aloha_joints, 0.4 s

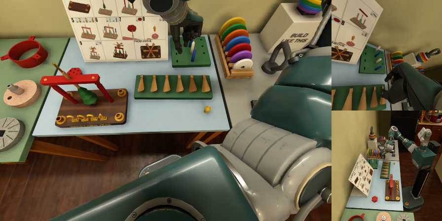R joints 133 49 -125 124 85 -102 117, 438 -236 1006, -14 -9 -99, 57 -82 -1, 12, tips 15 28 125, 15 65 125, 6 44 75, -10 40 66, -21 39 59. Torso joints 623. Base. Camera 108 -28 1322, 38 -16 -91, -40 -92 0
[2.315, 0.853, -2.174, 2.172, 1.484, -1.776, 2.047, 0.12, 0.015, 0.028, 0.125, 0.015, 0.065, 0.125, 0.006, 0.044, 0.075, -0.010, 0.040, 0.066, -0.021, 0.039, 0.059, 0.623, 0.000, 0.000, 0.000]

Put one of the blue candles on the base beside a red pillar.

[2.164, 0.935, -2.260, 1.907, 1.309, -1.714, 1.900, 0.13, 0.015, 0.027, 0.125, 0.015, 0.066, 0.125, 0.006, 0.044, 0.074, -0.010, 0.040, 0.066, -0.021, 0.039, 0.059, 0.622, 0.000, 0.000, 0.000]
